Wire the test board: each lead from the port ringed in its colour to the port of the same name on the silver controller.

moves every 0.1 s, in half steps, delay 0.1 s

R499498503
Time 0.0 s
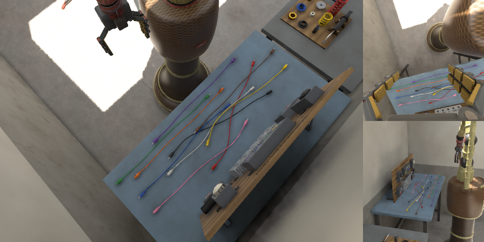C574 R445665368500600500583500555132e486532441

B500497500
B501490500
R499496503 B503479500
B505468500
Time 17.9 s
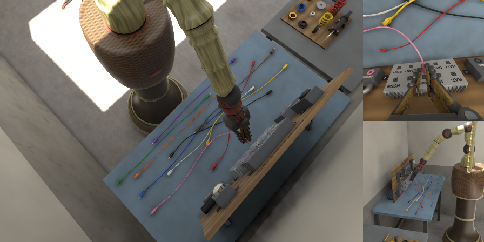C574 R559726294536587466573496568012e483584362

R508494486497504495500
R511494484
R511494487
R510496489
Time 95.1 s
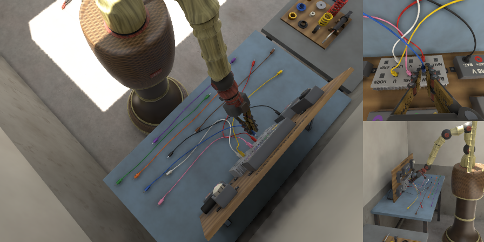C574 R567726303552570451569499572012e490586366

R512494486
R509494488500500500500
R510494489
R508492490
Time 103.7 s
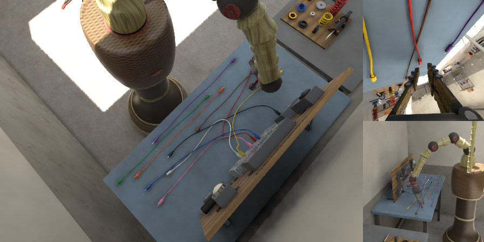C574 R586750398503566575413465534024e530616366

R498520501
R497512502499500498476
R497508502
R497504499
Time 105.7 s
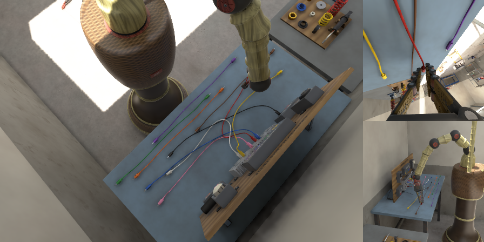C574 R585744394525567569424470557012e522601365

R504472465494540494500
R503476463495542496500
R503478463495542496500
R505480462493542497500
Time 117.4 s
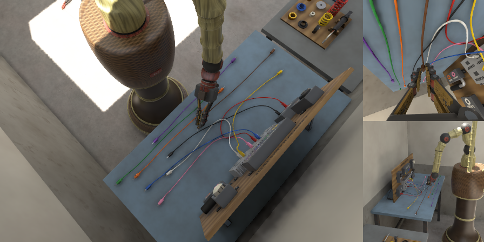C574 R514739315488568428587472459011e497588375

R512448477502462508500
R514448473502462508500
R514450468501462509500
R514452466501462509500
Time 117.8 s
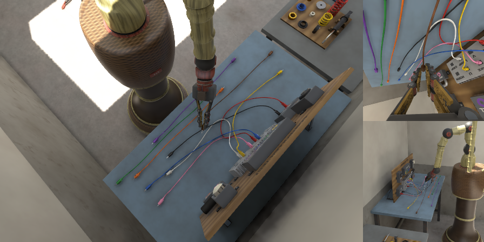C574 R517729310504569428596478484011e488579374

R516456465500462507500
R518456461500462507500
R519460458498462508500
R520464455498462508500
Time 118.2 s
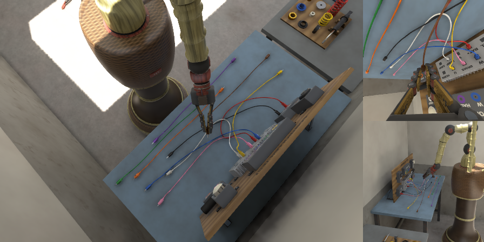C574 R521720303519570431598484510011e479572370

R521474454497462507500
R525482452497462507500
R527494451497462507500
R527504451497462507500
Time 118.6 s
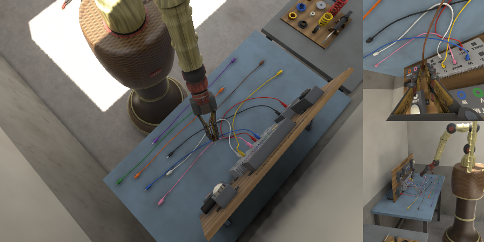C574 R526716293532570436593490536011e473572366

R529512455497462507500
R530516456494460506500
R530522461494460506500
R529526464496462505500
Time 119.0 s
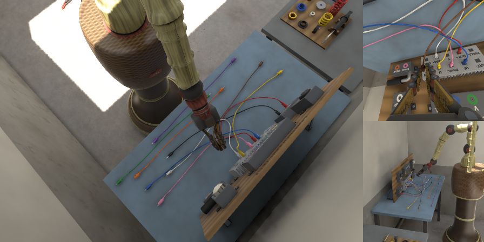C574 R532719283545570445580496560012e471578358

R532528464497474502500
R530530465498486501500
R523520479
R509504492
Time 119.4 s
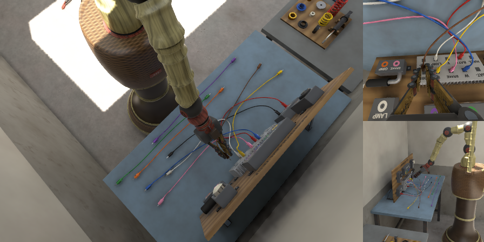C574 R539726276551570451570499572012e474584350

hold
hold
hold
hold
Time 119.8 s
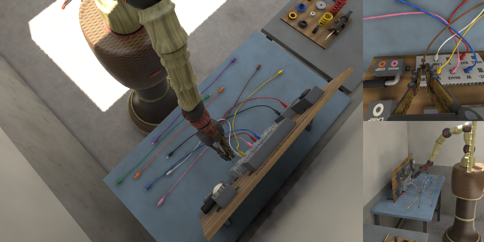C574 R539726276552570451570499572012e474585351

R506496494
R513494487502502499500
R514494485
R512494486
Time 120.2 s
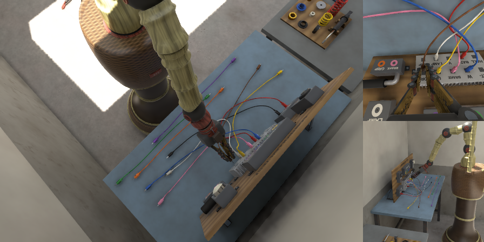C574 R541726274551571451570498571012e475585350

R512494488
R510494489
R506492491499500498500
hold
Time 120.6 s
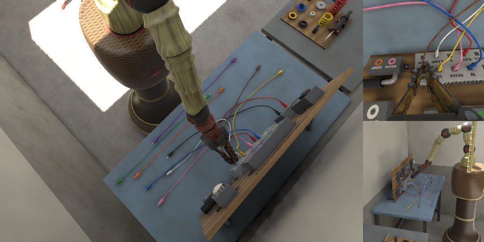C574 R544726272551571451570498571011e477586349

hold
R499494498
hold
R499496498493500492500
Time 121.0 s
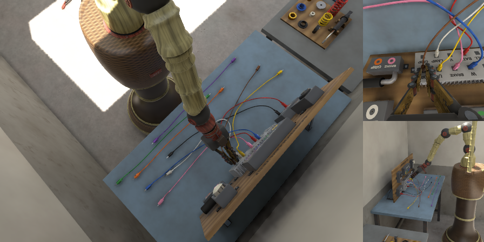C574 R544726272551571451570498571011e477586348

R499496498484500482500
R497496499473502472500
R499494498472502470500
R501492495478502476500
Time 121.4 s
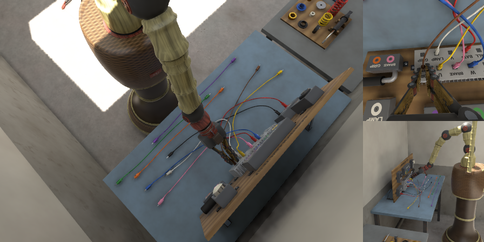C574 R544726272561554442571497571011e475594349

R509486488488500488500
R512486486
R514488485
R501498483
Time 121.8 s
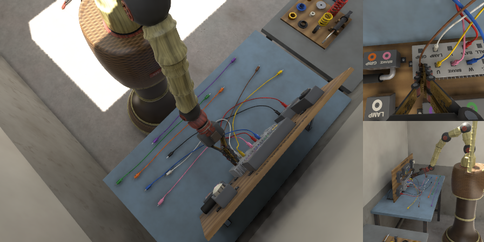C574 R546725271564548440570496572000e475596349

R495496499500500500500
hold
hold
hold
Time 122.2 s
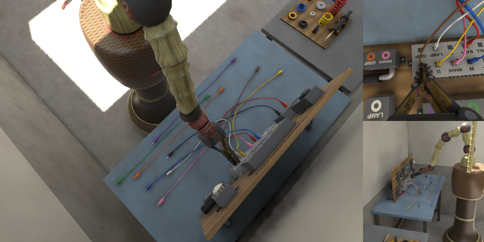C574 R546725271565548441569495572000e475596348

hold
R495498499500502500524
R493496500
R489494502
R478492511498500504500
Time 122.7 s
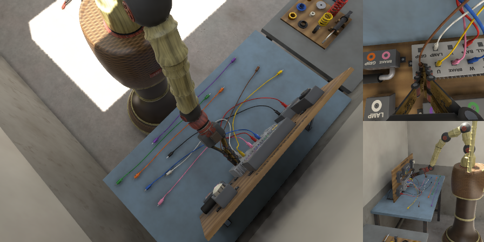C574 R546725271565547440570495572000e475596349

R468492520496500505500
R463492525494498506500
R469490521496498505500
R481494514498500504500
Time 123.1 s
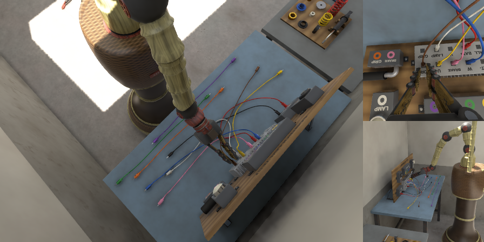C574 R540723275564548439569499572024e472593351

R491496505
hold
hold
hold
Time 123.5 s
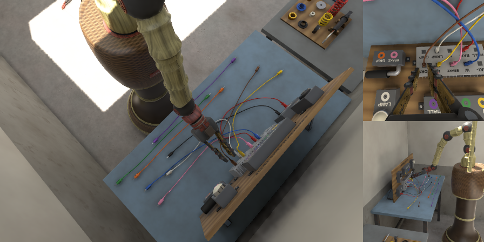C574 R539723276563548439569500572024e472593351

R508506493e515512482
R520516483500498500500e527520467
R524520481e529522464
R516514483e521518473
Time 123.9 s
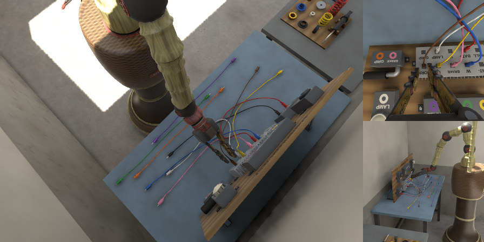C574 R542726273563548439569500573024e476595347

R506506491e514512480
R501500497e510508485
hold
hold
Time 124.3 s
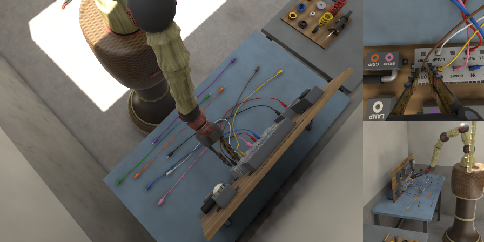C574 R544728272564548440569500573024e478596345

hold
R498496501500500500476
hold
hold
hold
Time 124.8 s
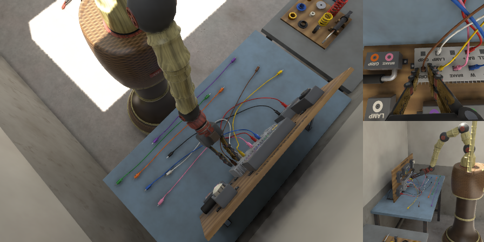C574 R544728272564548440569500573024e478596345

hold
hold
hold
hold
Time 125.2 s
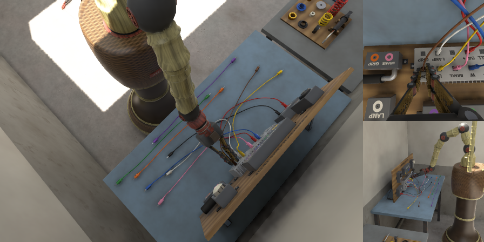C574 R544728272564548440569500573013e478596345

hold
hold
hold
hold
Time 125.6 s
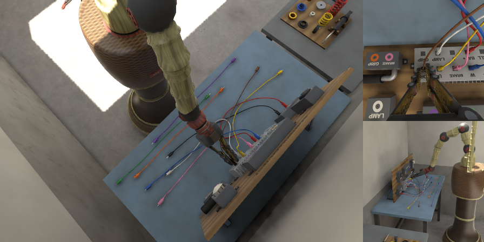C574 R544728272564548440569500573012e478596345

R501492495
R506488491
R512482486
R518480480
R520482479
